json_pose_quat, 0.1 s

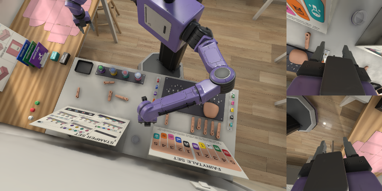R 400 -362 131, -1 0 -100, 87 -50 -1, 58. L 548 334 91, 6 6 -100, 70 -71 0, 60. Base. Camera 631 415 984, -19 -22 -96, -71 71 -3
{"right": {"position": [0.400, -0.362, 0.131], "rotation": [0.002, -0.866, -0.499, 0.002], "gripper": 0.058}, "left": {"position": [0.548, 0.334, 0.091], "rotation": [0.016, -0.925, -0.378, -0.040], "gripper": 0.060}, "base": [0.000, 0.000, 0.000]}

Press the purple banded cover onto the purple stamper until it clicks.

{"right": {"position": [0.399, -0.361, 0.132], "rotation": [0.001, -0.866, -0.499, 0.002]}, "left": {"position": [0.547, 0.335, 0.091], "rotation": [0.016, -0.925, -0.377, -0.041]}, "base": [0.007, 0.000, -0.063]}
